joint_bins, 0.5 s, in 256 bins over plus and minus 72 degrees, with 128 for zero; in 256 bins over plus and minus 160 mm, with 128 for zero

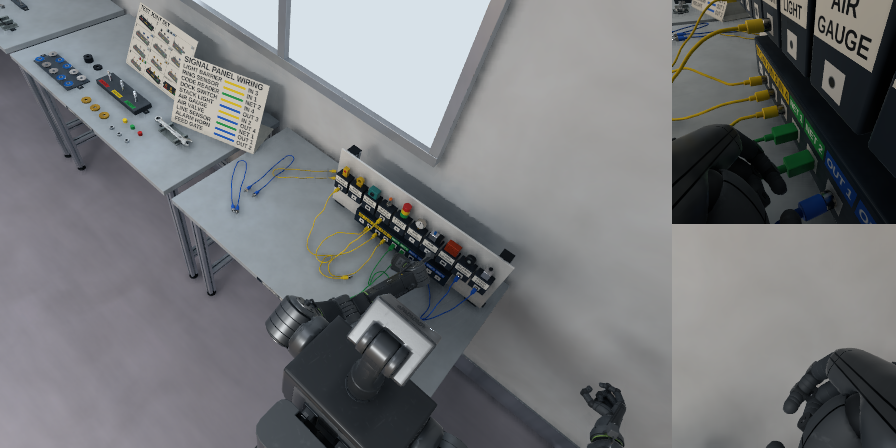R joints -11 55 33 113 84 -43 62, 507 -402 387, 56 79 -26, 82 -58 0, 14, tips 14 21 90, 15 58 92, 5 36 63, -8 34 55, -18 33 50. L joints 35 -1 -18 60 -31 -76 126, 666 195 69, 59 -10 -80, 2 -99 14, 6, tips 15 -26 90, 15 -53 91, 5 -36 62, -8 -34 55, -18 -33 50. Torso joints 800. Base. Camera -248 -58 1390, 51 33 -79, 67 -73 13

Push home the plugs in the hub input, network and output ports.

128 128 128 128 128 128 128 44 128 128 128 128 128 128 128 128 128 128 128 128 128 128 128 131 129 124 118 130 133 135 24 128 128 128 128 128 128 128 128 128 128 128 127 128 128 128 128 128 128 128
